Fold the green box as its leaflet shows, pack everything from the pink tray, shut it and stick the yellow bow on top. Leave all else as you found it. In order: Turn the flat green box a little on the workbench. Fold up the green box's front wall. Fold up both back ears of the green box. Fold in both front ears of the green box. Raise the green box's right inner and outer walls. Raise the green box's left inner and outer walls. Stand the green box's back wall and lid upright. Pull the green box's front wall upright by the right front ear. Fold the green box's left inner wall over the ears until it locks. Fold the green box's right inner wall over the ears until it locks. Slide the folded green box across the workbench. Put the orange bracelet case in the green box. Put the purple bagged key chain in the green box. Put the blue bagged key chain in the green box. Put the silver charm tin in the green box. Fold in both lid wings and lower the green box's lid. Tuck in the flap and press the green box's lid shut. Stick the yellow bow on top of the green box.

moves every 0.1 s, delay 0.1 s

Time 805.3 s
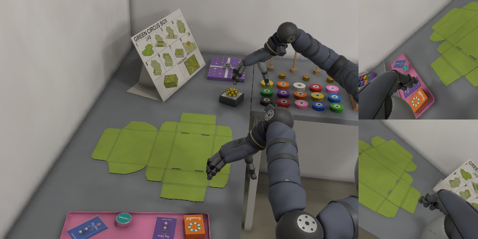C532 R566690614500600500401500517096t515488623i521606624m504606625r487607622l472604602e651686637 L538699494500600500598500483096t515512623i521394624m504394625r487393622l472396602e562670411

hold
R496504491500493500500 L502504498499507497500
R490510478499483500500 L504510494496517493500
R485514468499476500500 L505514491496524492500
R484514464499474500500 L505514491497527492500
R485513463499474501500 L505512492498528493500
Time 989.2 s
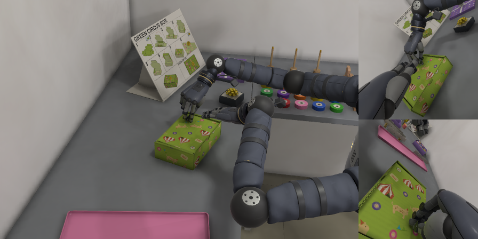C532 R509719599473596490449477417000t513546623i524549625m506554625r490543557l478542551e609695624 L540702546488598514554519418028t556396574i527356597m504349605r483355598l460377585e542683443

R500487500t503501499i500502500m500500499r500500502l500500501 L495500473500502500500
R504473506500502499500t502495500i500505500m500501499r500498506l501498506 L492499454499504500500
R514471519501506498500t501482501i501515500m500512500r500497508l501498507e512484514 L492498444499505500500
R524481532501510496500t501490502i500507501m500504501e524487520 L493497444500506500500
R532491544500513494500t500485501i500512501m500511501r500499504l500499504e532491522 L492497446499506500500
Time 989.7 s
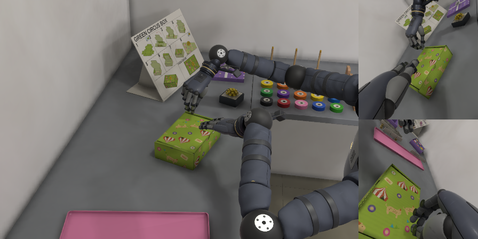C532 R513710604475597492443479420007t515537624i524558625m506560624r490540563l479540557e610691627 L537701526488598514549518415028t556396574i527356597m504349606r483355598l460377585e546683425

R535496550499514493500t500495500i499504500m500503500l500500502e536493521 L492498446499505500500
R537498552500514493500t500488500i500512500m500512500 L491498446499505500500
R537498551500514493500t500497500i500502500m500502500 L492498445499505500500
R537497551500515493500t500491500i500509500m500509500 L491498445499505500500e541488456
R537497551500515493500t500497500i500503500m500502500 L491499445499505500500
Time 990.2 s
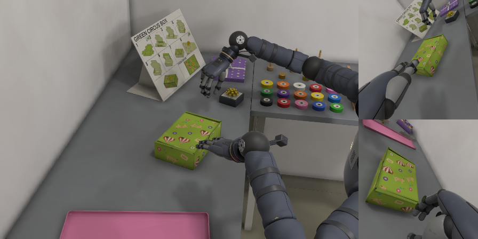C532 R535708633487599497421488440030t515524625i524569626m506569625r490540566l478539560e632686639 L532700494489598514539517409028t556396574i527356597m504349606r483355598l460377585e568680392

R537497551501515493500t500489500i500511500m500511500 L491498446499505500500
R536498551501515493500t500497500i500503500m500503500 L491498446499506500500
R536498551500515493500t500490500i500509500m500510500 L491498445499506500500
R532498545500512493500t500490500i500509500m500509500 L493499452499505500500
R519499526501507496500m500509500 L496499473
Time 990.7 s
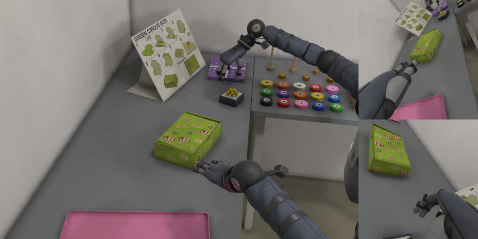C532 R554707660499600499407499463054t514512625i524582626m506582625r490540566l478539560e645682642 L528699466490598514530517406028t556396574i527356597m504349606r483355598l460377585e589673378

L499500492
R499501500
hold
hold
hold
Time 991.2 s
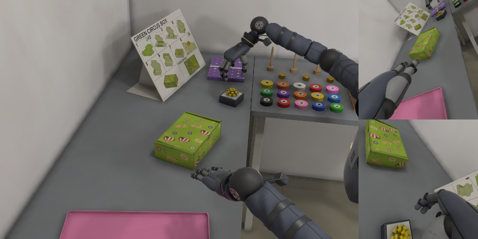C532 R556707662500600500406500465064t514507625i524586626m506586625r490540566l478539560e646681643 L527699464490599514529516406028t556396574i527356597m504349606r483355598l460377585e590673378

hold
hold
R501516504
R502532507e505507500
R502538508e505507500 L500500501
R501533506
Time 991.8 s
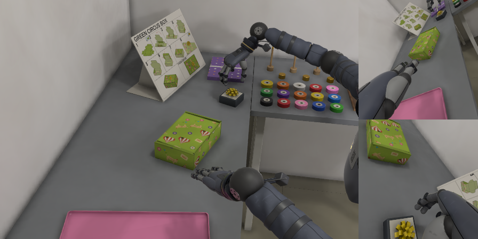C532 R556715664500600500406500465064t514507625i524586626m506586625r490540566l478539560e647683642 L527699464490599514529516406028t556396574i527356597m504349606r483355598l460377585e590673378

R500527503
R500522500
R500513500
hold
R500500500
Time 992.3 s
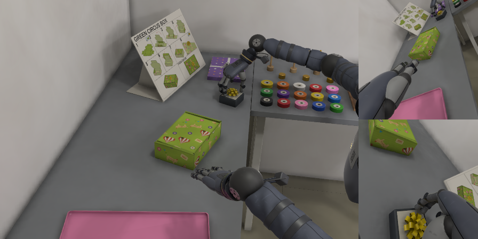C532 R556727665500600500406500465064t515507625i524586626m506586625r490540566l478539560e648686642 L527699464490599514529516406028t556396574i527356597m504349606r483355598l460377585e590673378

Rt500504500i500497500m500496500
Rt500512500i500489500m500488500
Rm500488500
Rt500511500i500489500m500488500
Rt500502500i500492500m500499500
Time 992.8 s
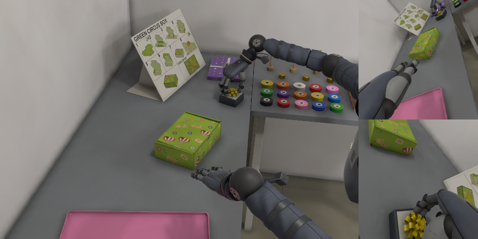C532 R556727665500600500406500465046t515516625i524576626m506578626r490540566l478539560e648686642 L527699464490599514529516406028t556396574i527356597m504349606r483355598l460377585e590673378

Rt501503499i499498499m500498499l501500499
Rt501507499i499498499m500497498r500500497l501500497
Ri499499499
Rt500509499i500496499m500495499
Rt500508499r500500497l500500498
Rl500500498
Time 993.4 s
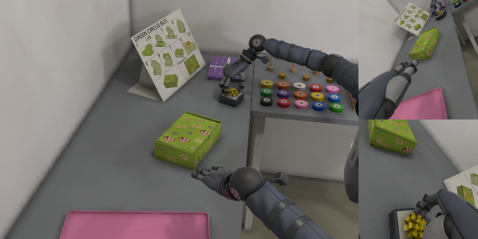C532 R556727665500600501406500465044t515517624i524575625m506577625r490540563l479539557e648686642 L527699464490599514529516406028t556396574i527356597m504349606r483355598l460377585e590673378

Rr500500497l501501498
Rr500501497l501501498
hold
Rl500501498
hold
Rt500507499i500496500r500501499
hold
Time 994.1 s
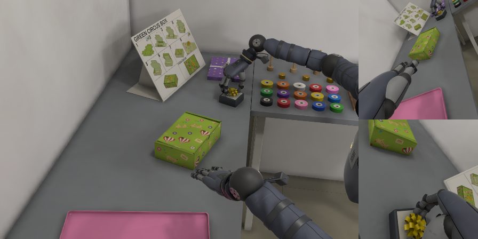C532 R556727665500600501406500465042t515518624i524574625m506576625r490541559l479541553e648686642 L527699464490599514529516406028t556396574i527356597m504349606r483355598l460377585e590673378

hold
hold
R500481500
R500463499t501507499m500495499r500501499
R498458495
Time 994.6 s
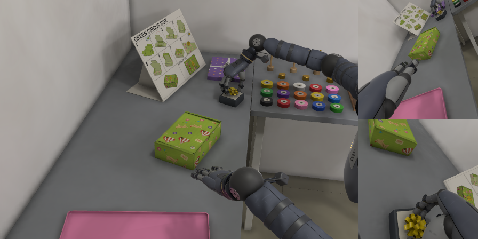C532 R556724665500600500406500465040t514519624i524573625m506575625r490541558l479541553e648686642 L527699464490599514529516406028t556396574i527356597m504349606r483355598l460377585e590673378

R494466488
R484476473
R476485459e488496499
R470492448
R468495443
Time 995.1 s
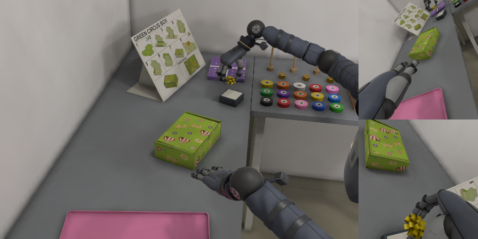C532 R550708654500600500406500465039t515520624i524573625m507574625r490542557l479541552e643682642 L527699464490599514529516406028t556396574i527356597m504349606r483355598l460377585e590673378

R467497441499500500500
R467498442i499496500
R468498442
R468498442
R468497442t500506500m500497500e463497485
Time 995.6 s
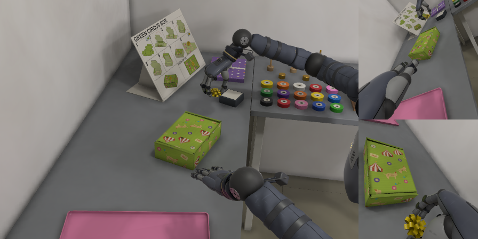C532 R533707624500600500406500465038t515520624i524572626m507574625r490542557l479541552e629684638 L527699464490599514529516406028t556396574i527356597m504349606r483355598l460377585e590673378

R467497442t500505499i500498499m500498500r500500501
R468497443l500499501
R470501446t500505499r500500502
R478512459
R486521475
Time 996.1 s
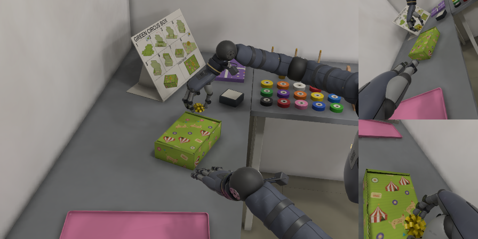C532 R514706591500600500406500465037t515520624i524572625m507573625r490542559l478540553e606684626 L527699464490599514529516406028t556396574i527356597m504349606r483355598l460377585e590673378

R494517490
R498507498
hold
hold
R501510500
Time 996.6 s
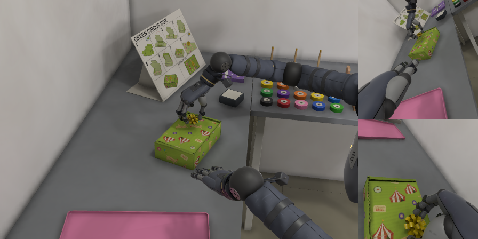C532 R512712586500600500406500465037t515520624i524572625m507573625r490542559l478540553e605686624 L527699464490599514529516406028t556396574i527356597m504349606r483355598l460377585e590673378

R501520500
R501520501
R500512501
R500506500
hold
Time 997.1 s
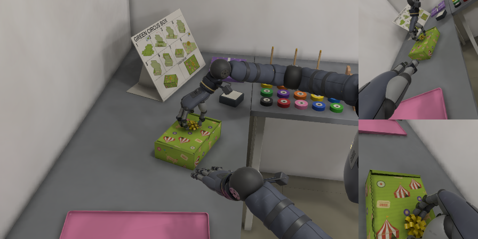C532 R512719586500600500406500465037t515520624i524572625m507573625r490542559l478540553e606690624 L527699464490599514529516406028t556396574i527356597m504349606r483355598l460377585e590673378

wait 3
R500500500t500502500i500499500m500499500
R500499500t501500500i500500501m500499500
Rt500498500i500502500m500502500
R500498500t500497500i500503500m500503500
R500488500t500496500i500504500m500505500
R501478500t500495500i500506500m500505500r500499502l500500502
R508480502i500505500m500504500r500500502l500499504
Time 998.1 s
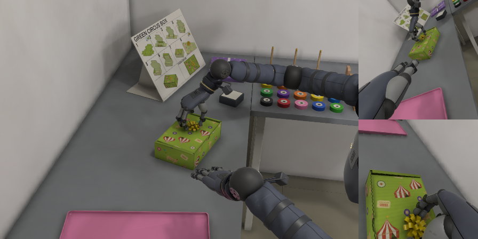C532 R512716586500600500406500465045t515516624i524575625m507577625r490542559l478540553e605688624 L527699464490599514529516406028t556396574i527356597m504349606r483355598l460377585e590673378

R515488505r500500503
R518496508i500502500r500500503l501499504e515496512
R517501507l501500502
R511506504r500500502
R504508501r500499502l500500501
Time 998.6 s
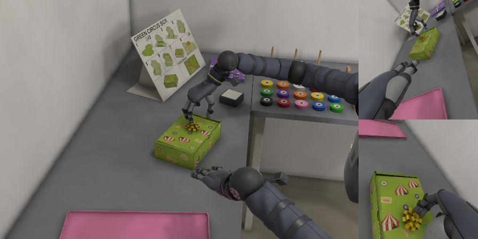C532 R519712589500600500406500465052t515513624i524580625m507580625r490542564l479539559e612687629 L527699464490599514529516406028t556396574i527356597m504349606r483355598l460377585e590673378

R500506500
hold
Rr500499501
hold
Rm500501501
hold
Rm499502501
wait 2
R500504501
R500505501
Rm500503501
hold
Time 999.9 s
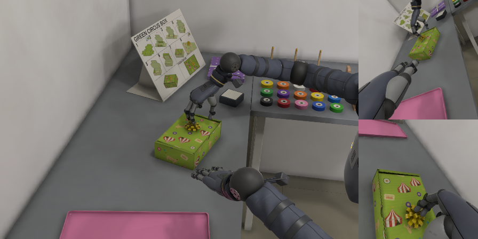C532 R520713589499600500406499465052t515513624i524580625m506580625r490540566l479539559e612688629 L527699464490598514529516406028t556396574i527356597m504349606r483355598l460377585e590673378

hold
Rm501503502
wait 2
R501494500
R504482498
R514474490m500501500
R526474482m500498499
R536477478
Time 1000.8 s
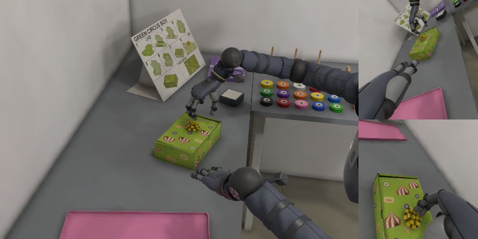C532 R524706586500600500406500465053t515513624i524580625m507582627r490540566l479539559e613684631 L527699464490599514529516406028t556396574i527356597m504349606r483355598l460377585e590673378

R539478475
R540478474
R541479474e507487505
R541479474e508486506
R538480476
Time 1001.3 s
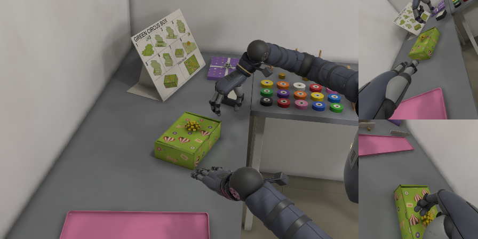C532 R545694573500600500406500465052t515513624i524580625m507581626r490540566l479539559e619679634 L527699464490599514529516406028t556396574i527356597m504349606r483355598l460377585e590673378

R524487484
R509496494
hold
hold
hold
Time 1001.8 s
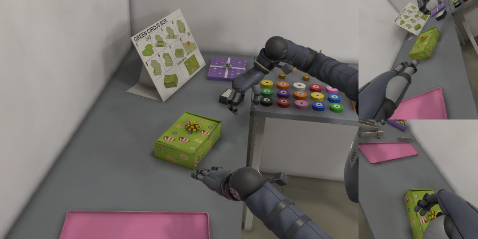C532 R553690568500600500406500465052t515513624i524580625m507581626r490540566l479539559e619677635 L527699464490599514529516406028t556396574i527356597m504349606r483355598l460377585e590673378

hold
hold
hold
hold
hold
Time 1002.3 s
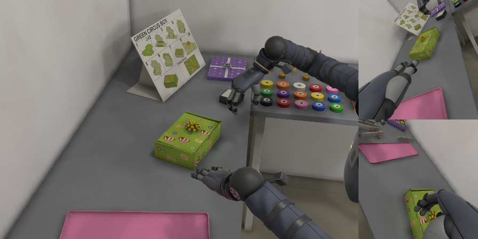C532 R553690568500600500406500465052t515513624i524580625m507581626r490540566l479539559e619677635 L527699464490599514529516406028t556396574i527356597m504349606r483355598l460377585e590672378

hold
hold
hold
hold
hold
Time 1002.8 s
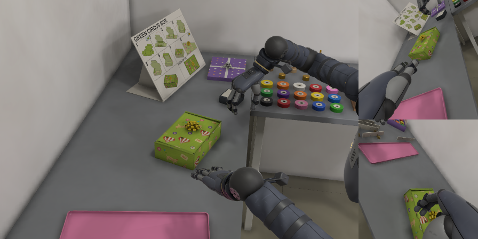C532 R553690568500600500406500465052t515513624i524580625m507581626r490540566l479539559e619677635 L527699464490599514529516406028t556396574i527356597m504349606r483355598l460377585e590672378

done
